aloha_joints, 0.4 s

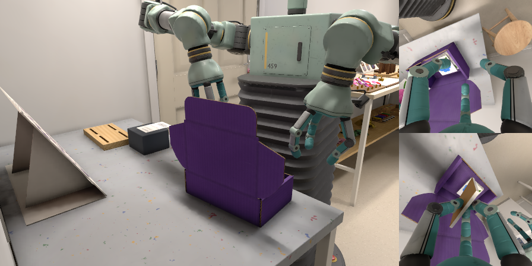R joints 105 23 -103 97 132 -80 -6, 495 -17 198, -2 26 -96, -15 95 26, 2, tips 0 -12 146, 4 5 146, -7 5 145. L joints 76 50 -65 107 127 -117 2, 492 239 163, 7 -18 -98, 4 98 -17, 64, tips 0 40 147, 35 -20 147, -35 -20 147. Torso joints 369. Base. Camera 1099 415 416, -74 -59 -33, -62 79 -3
[1.330, 0.876, -1.142, 1.870, 2.219, -2.040, 0.040, 0.45, 0.000, 0.040, 0.147, 0.035, -0.020, 0.147, -0.035, -0.020, 0.147, 1.840, 0.400, -1.791, 1.691, 2.306, -1.402, -0.104, 0.01, 0.000, -0.012, 0.146, 0.004, 0.005, 0.146, -0.007, 0.005, 0.145, 0.369, 0.000, 0.000, 0.000]

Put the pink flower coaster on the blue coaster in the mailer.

[1.331, 0.876, -1.142, 1.869, 2.220, -2.040, 0.040, 0.45, 0.000, 0.040, 0.147, 0.034, -0.020, 0.146, -0.035, -0.020, 0.147, 1.788, 0.212, -1.808, 1.573, 2.191, -1.186, 0.112, 0.04, 0.000, 0.006, 0.136, -0.011, -0.008, 0.133, 0.011, -0.006, 0.132, 0.369, 0.000, 0.000, 0.000]
